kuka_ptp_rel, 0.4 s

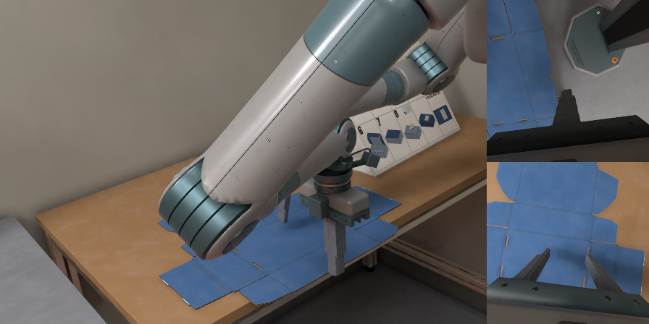R joints 36 20 -75 101 24 -92 90, 511 -57 822, 26 -8 -96, -30 -95 0, 90. L joints 38 32 -90 120 38 -89 -19, 333 105 818, 0 0 -100, -95 30 0, 0. Torso joints 897. Base. Camera -94 857 1402, 59 -71 -38, -79 -60 -10

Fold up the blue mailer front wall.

R: PTP_REL {A1 -0.70, A2 -0.30, A3 -0.28, A4 -2.02, A5 -0.80, A6 1.88, A7 -0.42}
L: PTP_REL {A1 -0.52, A2 -0.56, A3 -0.32, A4 -3.44, A5 -0.70, A6 2.70, A7 -1.75}
